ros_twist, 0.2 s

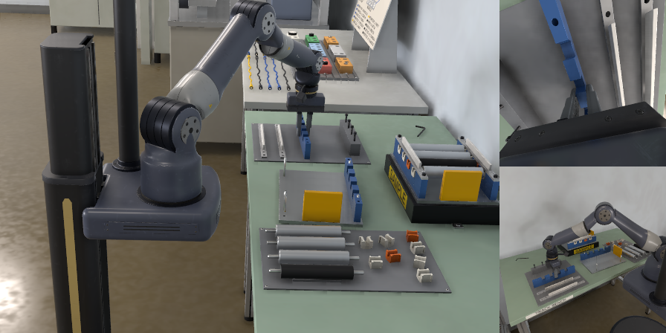R 426 486 33, 0 0 -100, -100 0 0, 16. Base. Camera 181 -1448 756, 4 92 -40, 100 -3 4

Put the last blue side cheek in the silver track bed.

twist: {linear: {x: 0.000, y: -0.008, z: 0.101}, angular: {x: 0.00, y: 0.00, z: 0.00}}
gripper: {position: 0.000}
cmd_vel: {linear: {x: 0.000, y: 0.000}, angular: {z: 0.00}}
